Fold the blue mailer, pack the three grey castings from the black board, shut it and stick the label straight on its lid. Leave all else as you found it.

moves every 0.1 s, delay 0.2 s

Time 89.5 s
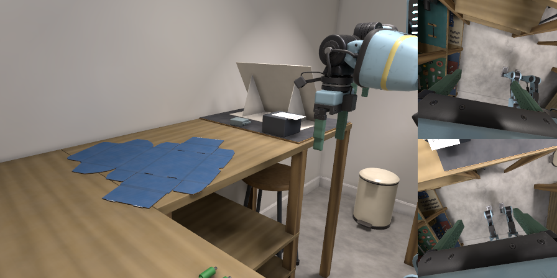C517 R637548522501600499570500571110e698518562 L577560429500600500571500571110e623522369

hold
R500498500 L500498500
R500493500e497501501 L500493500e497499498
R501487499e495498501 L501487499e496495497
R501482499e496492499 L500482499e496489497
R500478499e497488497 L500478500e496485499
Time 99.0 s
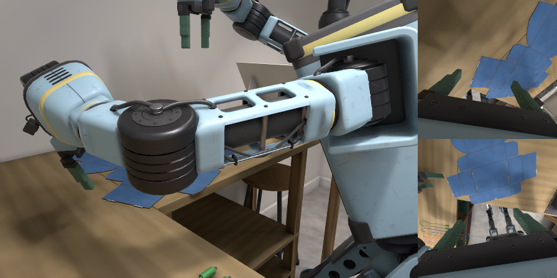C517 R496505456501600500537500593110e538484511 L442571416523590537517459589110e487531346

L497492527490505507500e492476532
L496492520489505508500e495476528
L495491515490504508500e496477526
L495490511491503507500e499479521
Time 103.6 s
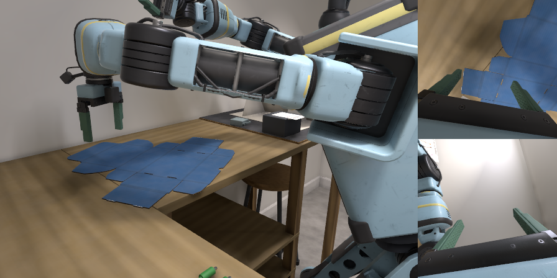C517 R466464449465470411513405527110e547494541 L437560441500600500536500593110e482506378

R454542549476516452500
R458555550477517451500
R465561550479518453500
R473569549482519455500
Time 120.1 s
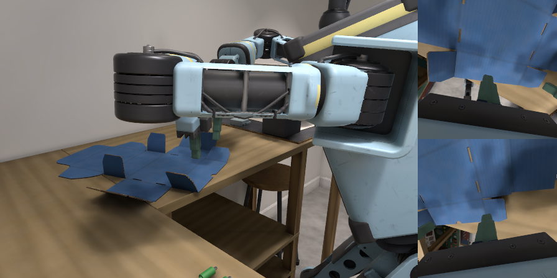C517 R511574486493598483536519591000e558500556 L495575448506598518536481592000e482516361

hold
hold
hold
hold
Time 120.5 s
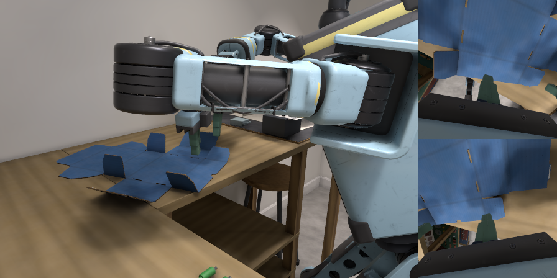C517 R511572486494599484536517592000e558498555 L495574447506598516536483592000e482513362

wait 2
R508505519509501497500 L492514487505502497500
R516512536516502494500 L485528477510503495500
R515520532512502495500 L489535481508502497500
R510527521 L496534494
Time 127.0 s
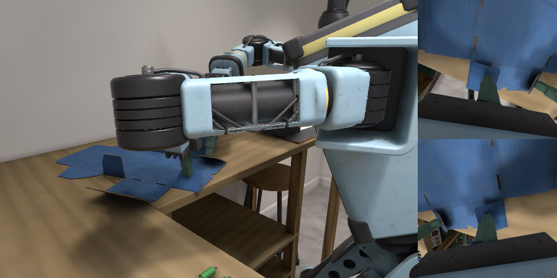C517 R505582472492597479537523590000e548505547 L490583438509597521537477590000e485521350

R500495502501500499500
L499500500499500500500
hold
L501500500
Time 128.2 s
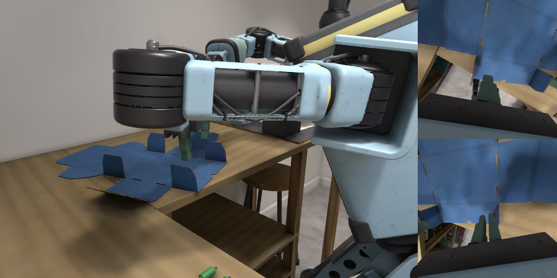C517 R499572478496599485516515598015e548500546 L490574436507599516537483591000e485515350

R463498524504462502540 L530511530496500504500
R463498524505462502528 L530510530497500505500
R463500523505463502500 L530511529497499504500
R461499522505463503500e485506476 L530510530497499504500
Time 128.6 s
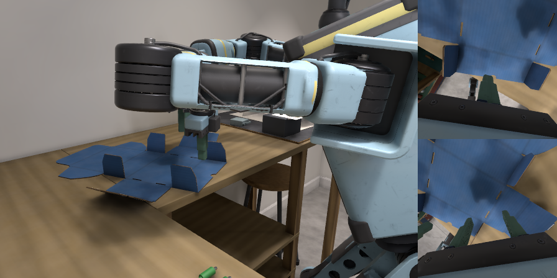C517 R483571489500599490461509592072e543506541 L501578448501599510538490592000e481513368

R462502521505464503500e484507473 L529511531497500505500
R467514517505469502500e486514473 L526514531499500509500
R474528512504477501500e488522475 L521517532502500512500
R484533506502487502500e492521485 L515518530505500514500
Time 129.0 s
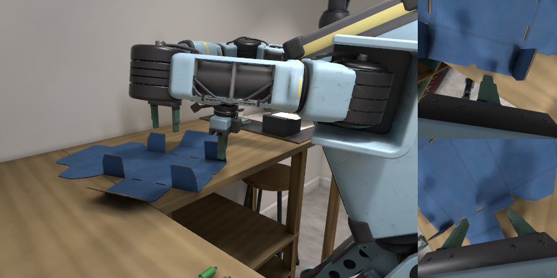C517 R466571498501600496418503558086e536510531 L515582462494600505538497592000e482514392

R494531502e496517495 L510517525506500514500
R499519500501499501500 L505510515504500509500
hold
hold
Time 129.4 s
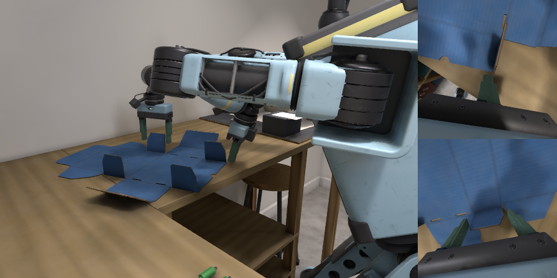C517 R459584502500600499408501538086e533518524 L522590474474596510538500593000e488516412

L500500499501501500500
hold
L500500500500500500500
hold
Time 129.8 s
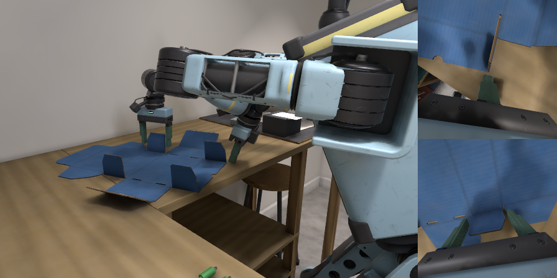C517 R459585501500600500407500538086e532519524 L523591475472595512538500592000e488516414

hold
hold
hold
R504501498 L492500502
R508500496 L485499504
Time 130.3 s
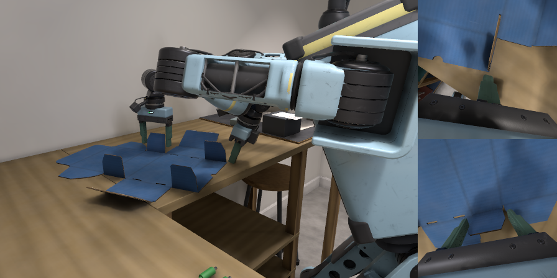C517 R459585501500600500408500538086e532519524 L523591475471595512538500592000e488516413

R507495496 L487495504e498493495
R507491497 L491488503
R510488495498500494500 L489483504501500503500
R511486494496500490500 L486480505502499506500
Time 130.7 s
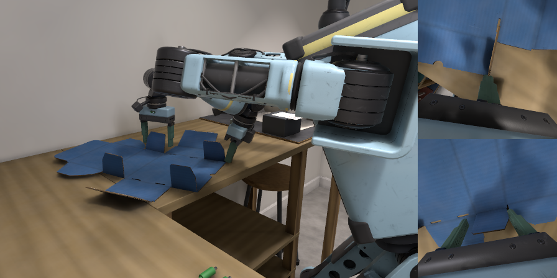C517 R461584501499600500408499538087e534518526 L519590476473595512539500592000e488515412

R513486493495500488500 L481481506504499510500
R515486493495499487500 L478483508505499512500
R516488492495499488500 L475486509505499513500
R517492492496500491500 L473489509505500513500
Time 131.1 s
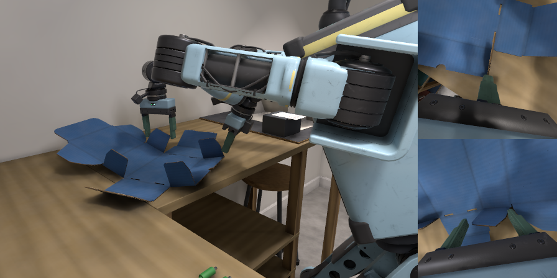C517 R464577499507600497408508539088e533516525 L516582478467593514539500592000e488510411

R518495492e504493510 L473493509505500512500e502490500
R519497493 L474496508505499512500
R519499492 L477499507504499510500
R518502492 L480500506503499508500
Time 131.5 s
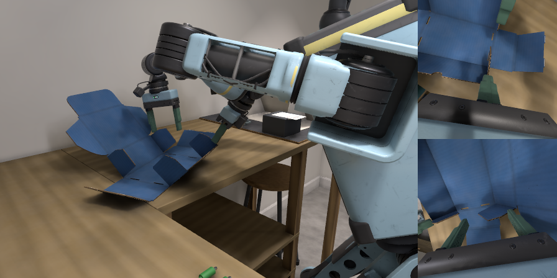C517 R470571497517598493409518538087e534513526 L507575481451584521539499592000e489504411

R517504493501499501500 L483501505502500506500
R516506494503500505500 L488501503
R515507494503500508500
R513507495503500509500
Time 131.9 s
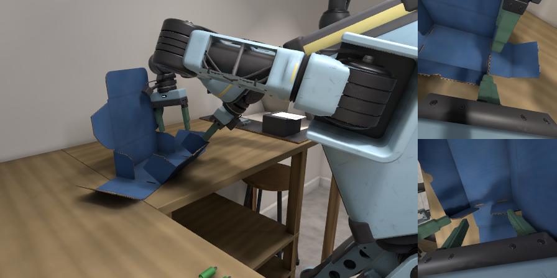C517 R477571493516599493409517538086e537511533 L500574484442577525539500592000e489504412

R509507496503500507500
R505506497502500505500
R502504498 L500500500
hold
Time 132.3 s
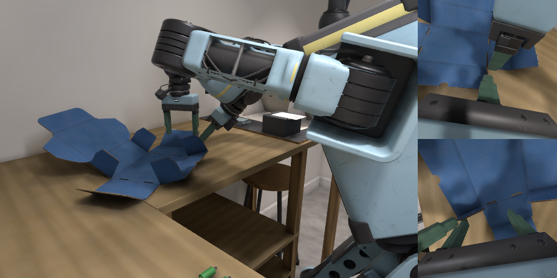C517 R483574491503600499408504538086e541509540 L499575484441577525539500592000e489504411

hold
hold
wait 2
R490489505500497500500e498493495 L516501496498499495500
R478479509501494501500 L533502492496499490500
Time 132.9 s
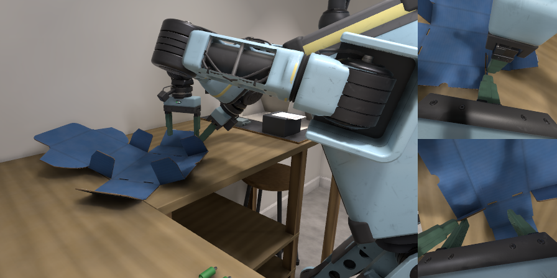C517 R483575491501600499408501539086e542509540 L499575484441577525539500592000e489504412

R468485503501493501500 L539505492495500489500e504504510
R463501494500493501500 L538509495495500489500e505507513
R469515482 L537511496495499489500e505510514
R478523474 L537512497495499488500e505510513
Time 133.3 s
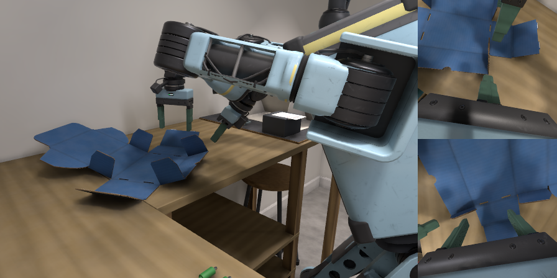C517 R475569493500600500405500532086e539507535 L510576482450584521538500592000e490505414

R487532475 L538513497496499488500
R493536482 L536511497496499489500
R497534490 L523507498497500493500
R498526497
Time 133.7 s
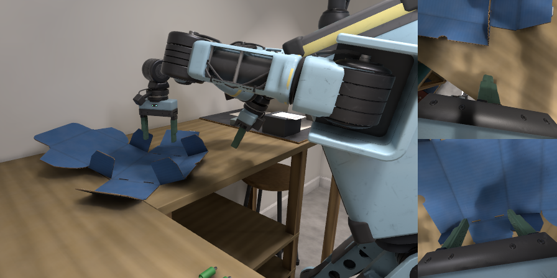C517 R465578484500600500404500528086e532514521 L527580480465592514537500593000e492509420

R499520500500499500500
R501515500
R504509500500500500500e501500503
R509504500500501500500 L500501500
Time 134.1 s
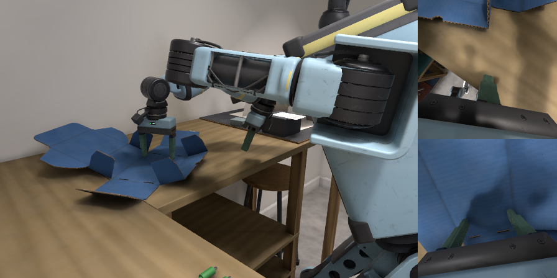C517 R464590481500600500404500528086e531522518 L533582480470595512537500593000e493512422

R518505500501502500500
R526505501500503500500
R531505501500503500500
R532505502501503500500
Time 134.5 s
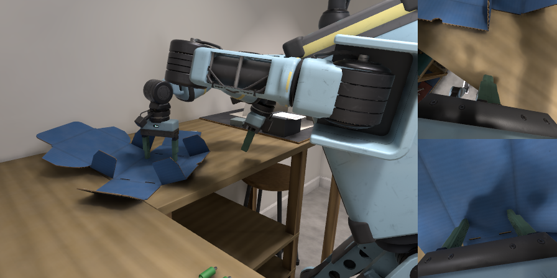C517 R467591481500600500404500529085e531520521 L532582479471595512537500593000e493512422

R532505501500503500500e510493522
R530505501500503500500
R524505501501503500500
R517505501
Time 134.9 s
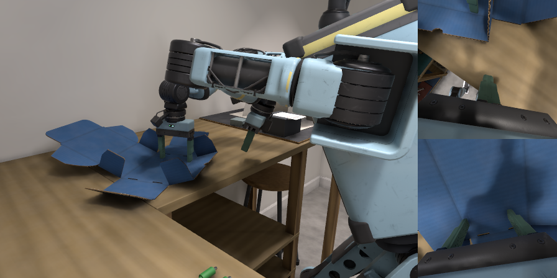C517 R480591481500600499406501534085e536517531 L533582479470595512537500593000e493512422

R510505501
hold
hold
hold
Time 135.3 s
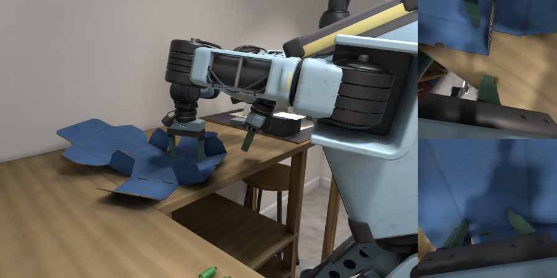C517 R487591481501600500407501537085e538516536 L533582479470595512537500593000e493512422

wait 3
R502506501 L488502502500498500500
L477505504500497499500
R501507501 L472507505500497499500
R501507501501500501500 L474507505500498499500
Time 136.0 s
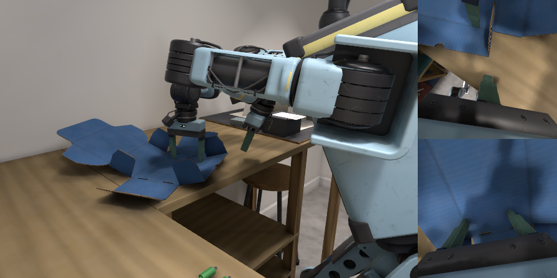C517 R487591481501600499407501537085e538516536 L531582480470595512536500593000e493512421

L480505505
L486503504500499501500e499498498
L488497504501499503500
R503507500 L487492504501500505500
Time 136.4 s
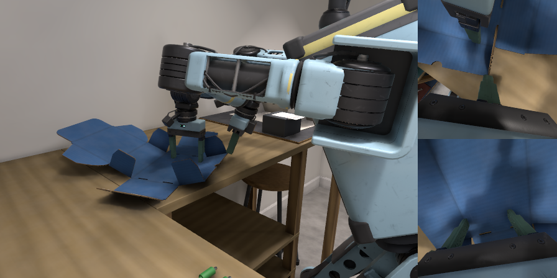C517 R487591481501600500407501537085e538516536 L521585482472595510533500594000e490515416

L485490504502500507500
L485489505503499509500
L483490505503499510500
L482492505503500509500
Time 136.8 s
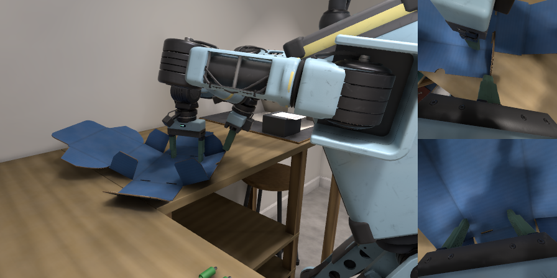C517 R487591482501600500407501537085e538516536 L518582483467594512533500594000e490512416

L481493506503500509500
L480494506504499509500
L476495507504499511500
L474497507504499511500e503492502
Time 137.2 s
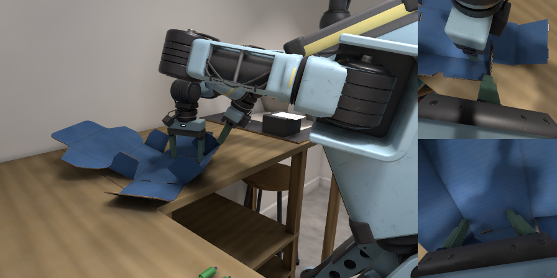C517 R487591482500600500407500536085e538516536 L512577484456588516534500594000e491508417

L474501507503500510500
L476505507503500509500
L482508506
L486511505501500502500
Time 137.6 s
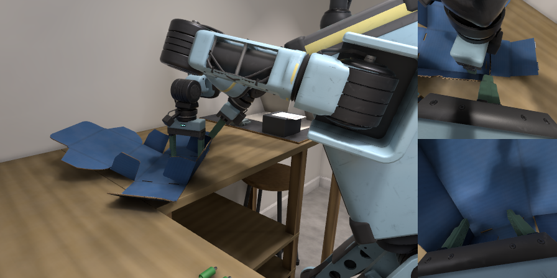C517 R487591482500600500407500536084e538516536 L505573486443580520533500594000e492503417

hold
hold
hold
R499501499500500500510 L495511502
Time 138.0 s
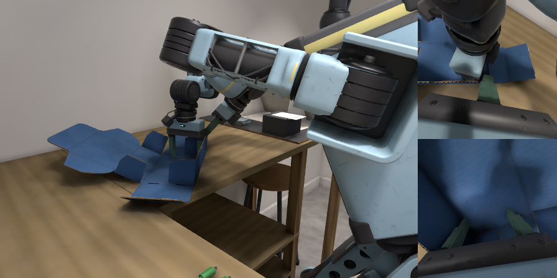C517 R487591482500600500407500536084e538516536 L501572488439576521533500595000e492503417

R494494500 L495510502
R485483500500499500500
R474473503500498500500
R466474505499494498500
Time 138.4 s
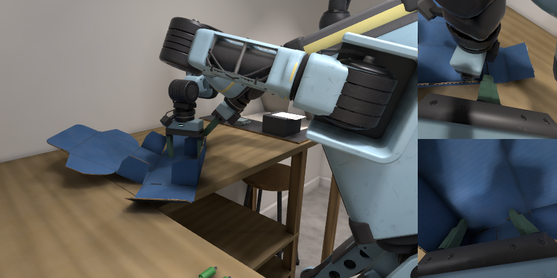C517 R485591482501600500407501536093e538516535 L501571488439576521532500595000e492503417

R464479506499491496500e487497471
R466482506499490495500e487498466
R468483506499490496500
R474489510499491497500
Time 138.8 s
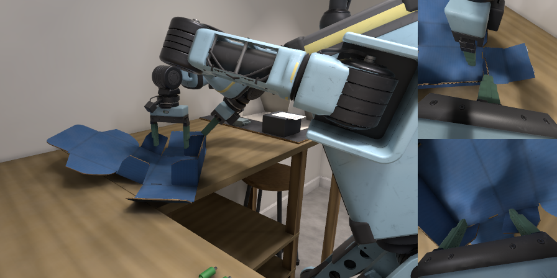C517 R472580484504600499404504528094e534514526 L500571488438576521532500595000e492503417

R479495519500493497500
R487502523500496498500
R496507519
R501507514
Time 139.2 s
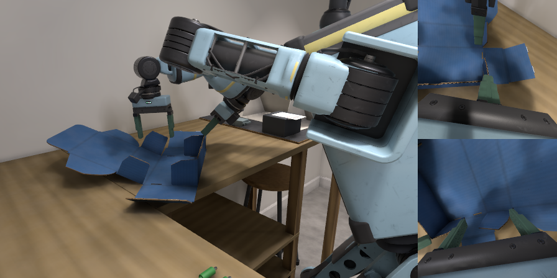C517 R461574488510599498402510515094e529516512 L500571488438576521533500595000e492503417

R500504507
hold
hold
hold
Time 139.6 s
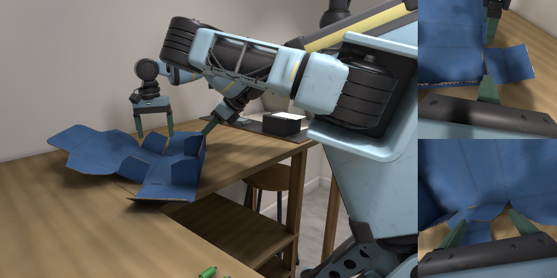C517 R461576494510599498402510514094e530517514 L500571488438576521533500595000e492503417

hold
hold
R499502502
hold
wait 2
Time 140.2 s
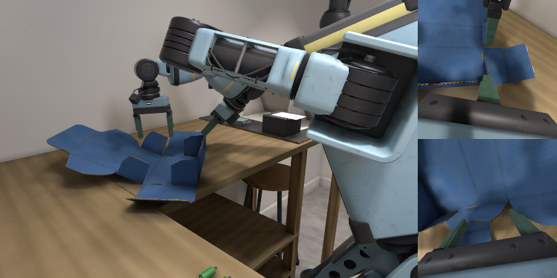C517 R461576494510599499402510514094e530517514 L500571488438576521533500595000e492503417

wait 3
R497501497500496500492
R496501493500493500500
R498503494
R502504499
R504504501
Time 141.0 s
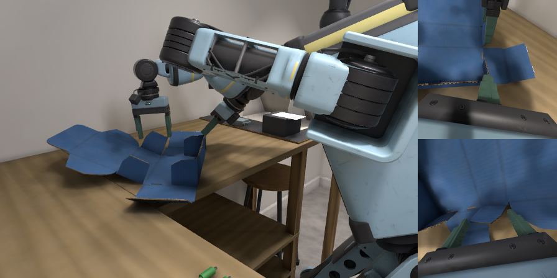C517 R460576493510599499401510509086e529517511 L500571488438576521533500595000e492503417

R505503501
R507499500
R509495500
R512493501e504490516
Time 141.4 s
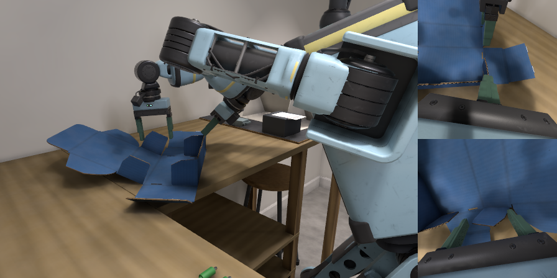C517 R462577492510600499401510508086e530517515 L500571488438576521533500595000e492503417

R514493500e506489517
R516494500e507491518
R516496500e507493517
R516498500
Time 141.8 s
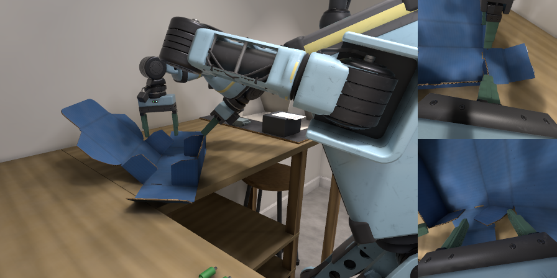C517 R467574492509600500401509508086e532513522 L500571488438575521533500595000e492503417

R516499499
R516502499500500500500
R516504499500500501500
R514506500500500502500
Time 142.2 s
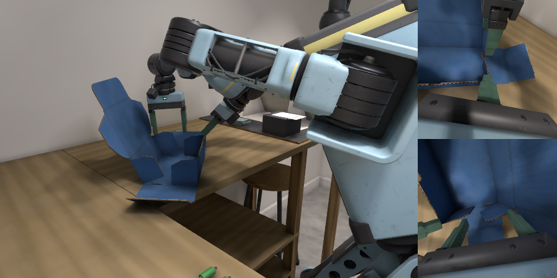C517 R474572491509600500401509508086e536510530 L500571488438576521533500595000e492503417

R512507500500500502500
R509509499500503503500
R506510498500505503500
R503509499
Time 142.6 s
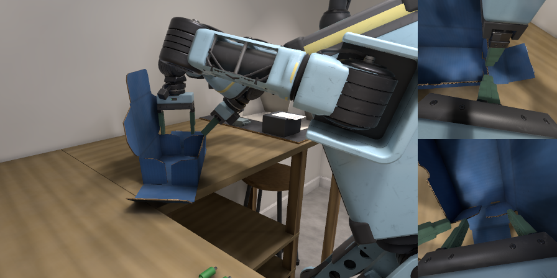C517 R480572491504600500400504508086e539509536 L500571488438576521533500595000e492503417

hold
hold
hold
hold
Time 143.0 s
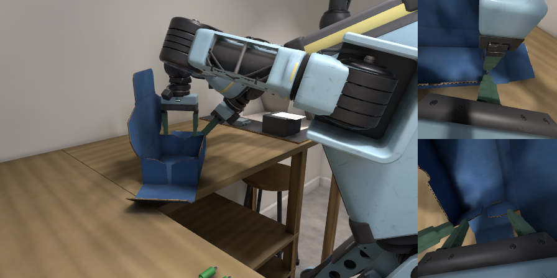C517 R481573490500600500401500512085e541509538 L500571488438576521533500595000e492503417

hold
R503509501500500499485
R504509501 L499509500499498498500
L504502496499490496500
L510494489499482493500
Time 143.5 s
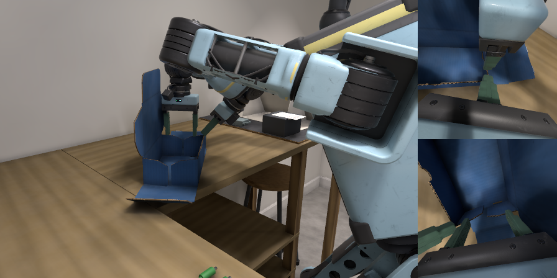C517 R482573490501600500401501513072e541509539 L500571488438575521532500595000e492503417

L508488472499483490500e495495488
L502485456499488488500e485491465
L496491443498494486500e478496445
L492496438498498484500e478502432
